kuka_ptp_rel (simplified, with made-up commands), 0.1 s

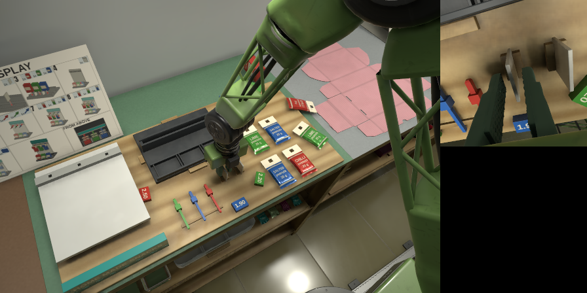R joints -12 33 128 0 19 18, 656 130 46, 0 0 -100, -9 -100 0, 22. Torso joints 554. Base. Camera 324 420 806, 45 -36 -82, -57 -82 5

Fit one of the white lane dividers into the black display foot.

PTP_REL {A1 0.07, A2 0.22, A3 0.03, A4 0.03, A5 -0.23, A6 -0.10}
